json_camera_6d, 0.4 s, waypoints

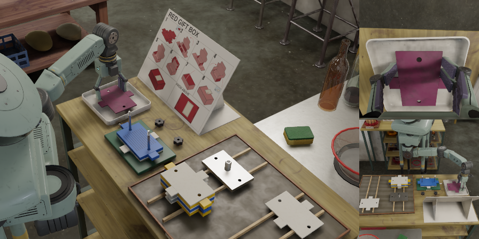R -261 -106 1804, -3 76 65, 81 -36 46, 89. Base. Camera 1126, 3 -76 -65
{"arm": {"position": [-0.261, -0.106, 1.804], "rotation": [-0.585, -0.537, 0.608, 0.811, -0.363, 0.460], "gripper": 0.089}, "base": [0.000, 0.000, 0.000]}

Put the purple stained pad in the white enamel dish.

{"arm": {"position": [-0.261, -0.093, 1.815], "rotation": [-0.584, -0.537, 0.608, 0.811, -0.364, 0.458], "gripper": 0.101}, "base": [0.000, 0.000, 0.000]}
